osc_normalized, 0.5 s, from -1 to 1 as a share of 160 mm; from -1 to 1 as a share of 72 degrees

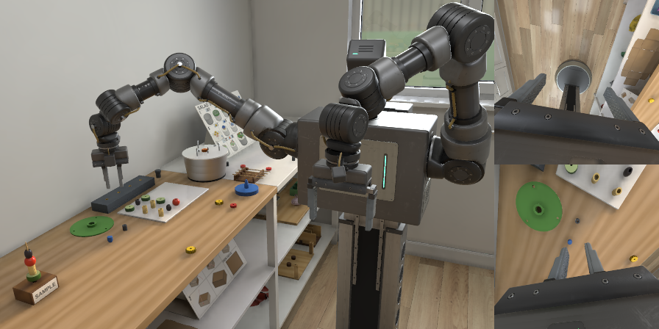R 301 -758 187, -1 0 -100, -67 74 0, 31. L 455 57 301, 0 0 -100, 0 -100 0, 110. Base. Camera 1288 311 743, -82 -46 -34, -48 88 -4

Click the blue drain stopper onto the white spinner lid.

[-0.021, -0.008, 0.002, -0.001, 0.002, -0.007, 0.44, 0.000, -0.009, -0.002, 0.000, 0.000, 0.000, -1.00, 0.004, 0.000, 0.053]
